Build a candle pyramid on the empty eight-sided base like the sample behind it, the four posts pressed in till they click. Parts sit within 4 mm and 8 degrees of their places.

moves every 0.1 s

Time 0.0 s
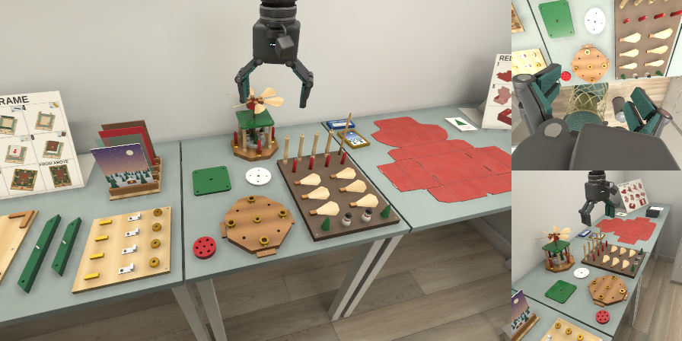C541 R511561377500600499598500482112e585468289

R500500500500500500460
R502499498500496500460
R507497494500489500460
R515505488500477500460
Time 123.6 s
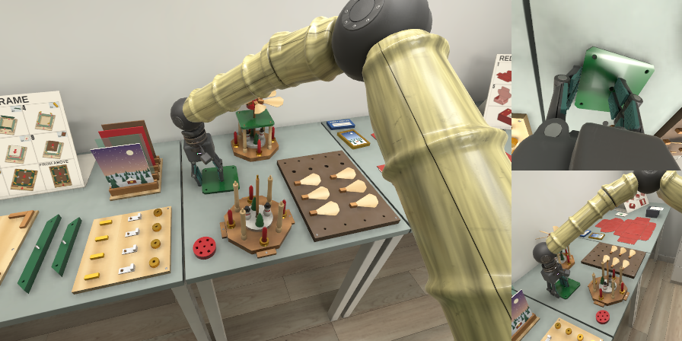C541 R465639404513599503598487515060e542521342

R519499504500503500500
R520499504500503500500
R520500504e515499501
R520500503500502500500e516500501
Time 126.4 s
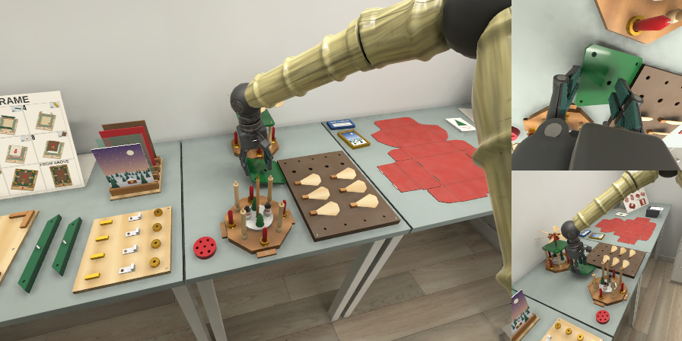C541 R503630408512599504597488522062e573511337

R510484502e508494495
R511485503e507493494
R513485503e507493494
R514486503
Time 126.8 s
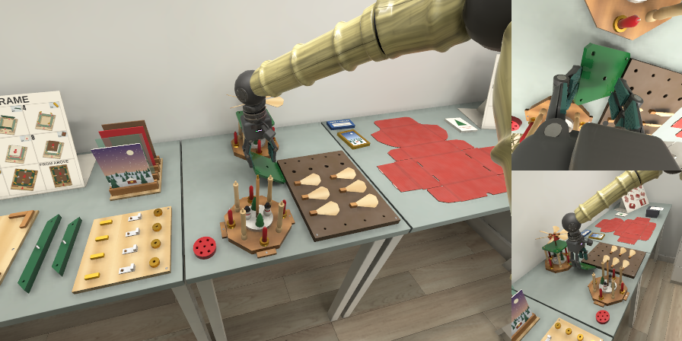C541 R506622409512599503597488522061e577508334

R515488503
R516489504
R517490504
R518492504
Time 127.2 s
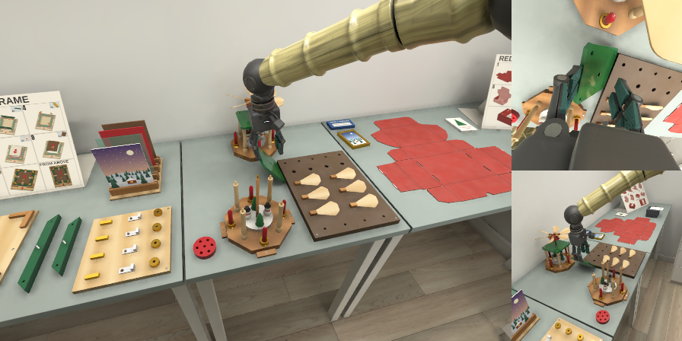C541 R512616410512599504597488522061e581506332

R519494504
R519495504e511499496
R520497504
R520498504
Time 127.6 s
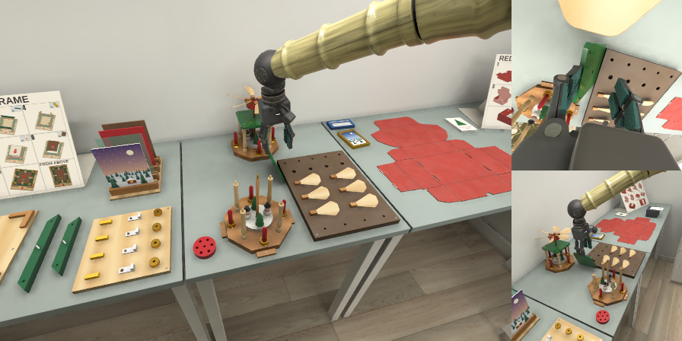C541 R519612411511599503597488522061e587505329

R520500505
R519502505
R518503504
R515504504
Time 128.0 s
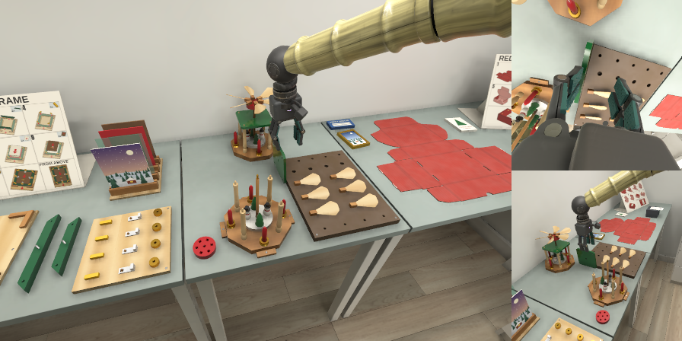C541 R527610413512599503597488522059e591504328

R510504502e505502500
R505502501e503502501
R502499501
R499494500500500499474
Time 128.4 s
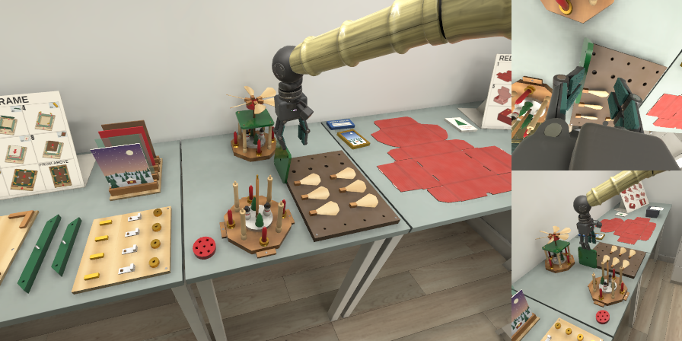C541 R530610414512599504597487523059e593505327

R495492499500500502500
R490493498499500505500
R488497497498500507500
R487500498498500507500
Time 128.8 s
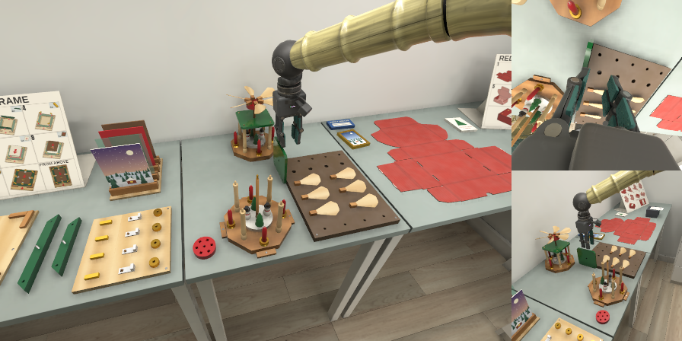C541 R526608413506600502597493523035e594505327

R490500498499500506500
R493500498499500504500
R496500499
R497501500500500501500
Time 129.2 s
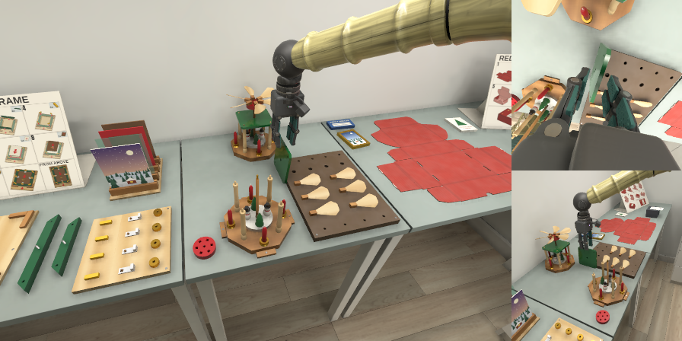C541 R523608413500600501597499523035e596507327

R498500500500500501500
R500500499
hold
hold
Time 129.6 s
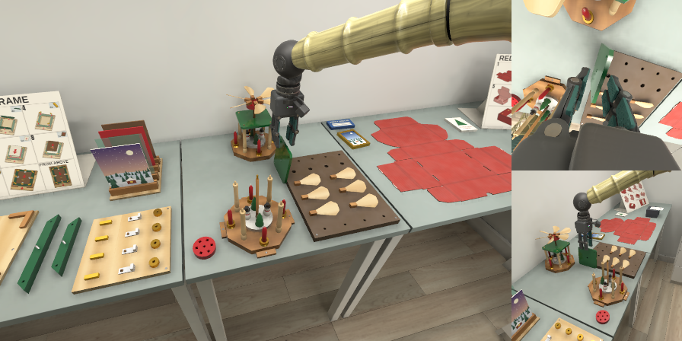C541 R523608412500600501597500523035e596507327

hold
hold
hold
hold
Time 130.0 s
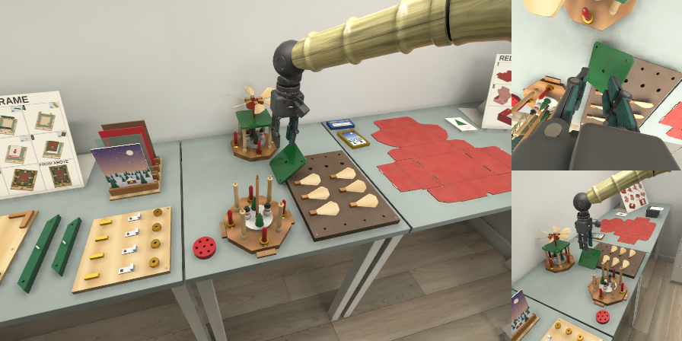C541 R523608412500600501597500523035e597507327

hold
hold
hold
hold
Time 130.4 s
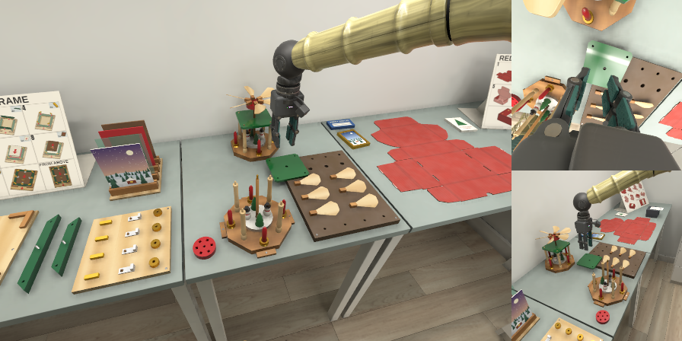C541 R523608412500600501597500523035e597507327

hold
hold
R507509502499500502526e510509502
R515519504499500504500e519518504
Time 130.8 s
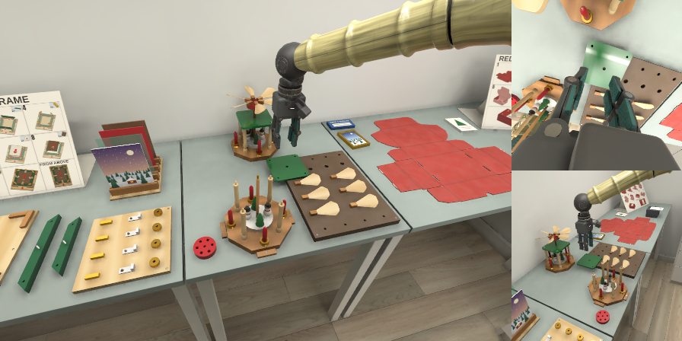C541 R525611413498600500597502523051e598508328

R526531506498500506500e527525504
R530537507498500507500e531530504
R528538506498500506500e529531504
R522534505499500505500
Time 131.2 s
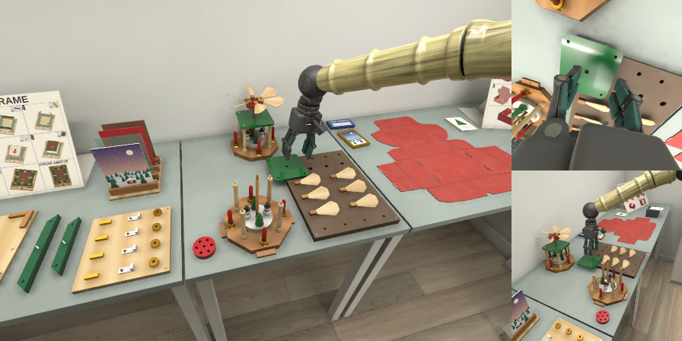C541 R536626415489599497597512523061e610520329

R511529502499500503500
R501524500
R491515498
R485505497501500500500
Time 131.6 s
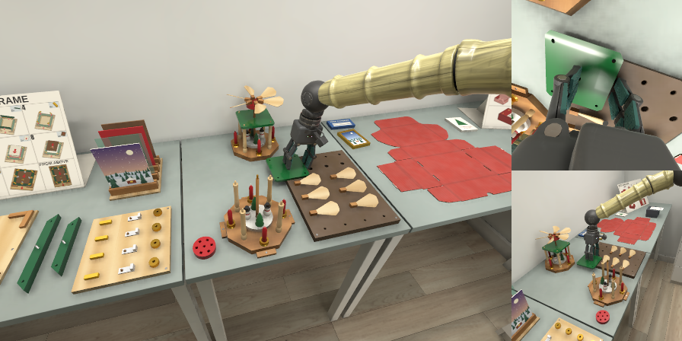C541 R536635415487599496596514522061e611526332

R481500495e492499504
R477499494e490499505
R474500494
R474500494
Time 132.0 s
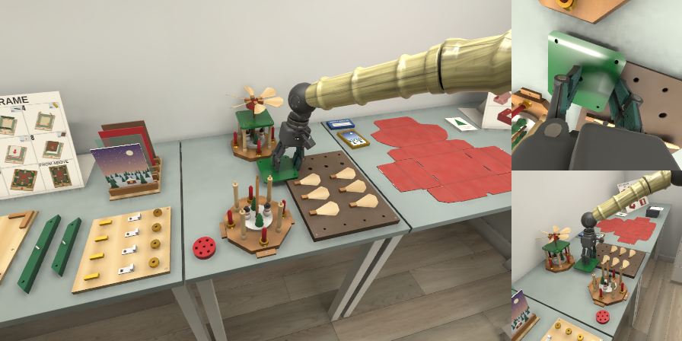C541 R526635413487599497596514523061e607525334

R475500493
R476500494
R479500495e488499504
R483498496e491500503
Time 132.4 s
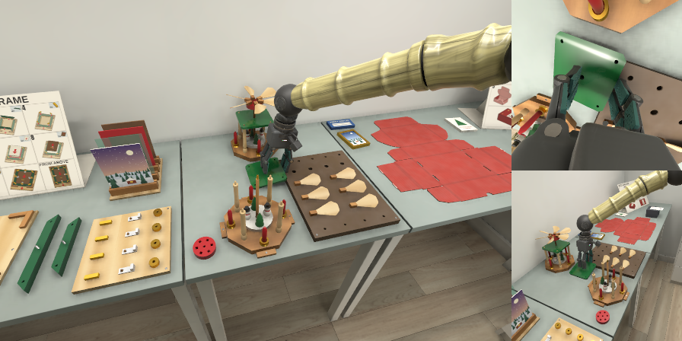C541 R517635411487599497596514523061e600523336

R490494497e496498501
R494490498500500499500
R489492497501500495500
R480496495502500490500
